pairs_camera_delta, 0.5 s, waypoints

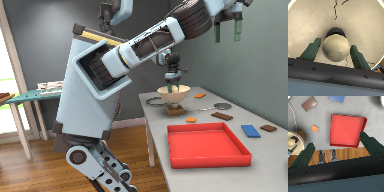R 343 -237 745, 10 96 26, 25 23 -94, 110. L 192 -30 1152, 9 96 26, -67 25 -70, 72. Base. Camera 438, -10 -96 -26

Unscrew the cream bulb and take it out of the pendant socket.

R: position x=+0 y=+0 z=+0 rotation rx=+0.0 ry=+0.0 rz=-0.1 | L: position x=+0 y=+0 z=+0 rotation rx=+0.0 ry=+0.0 rz=-0.1 grip=-20 | base forward=+0 left=+0 turn_left=+0.0
